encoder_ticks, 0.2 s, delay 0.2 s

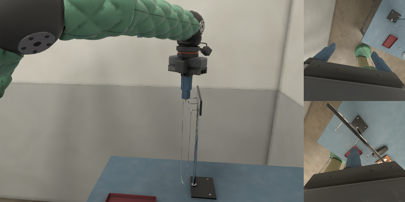R joints 127 12 -115 77 -52 85 7, 834 68 343, 0 0 -100, 73 -68 0, 0. L joints -18 135 35 90 133 -97 24, 695 438 515, 0 0 -100, 0 -100 0, 110. Torso joints 570. Camera 677 -708 558, 6 96 -29, 100 -6 0
3491,2189,737,2922,1461,3011,2133,0,1845,3586,2444,3070,3557,941,2321,110,570

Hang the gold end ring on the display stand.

3488,2189,736,2913,1458,3014,2125,0,1845,3586,2444,3071,3557,941,2321,110,570
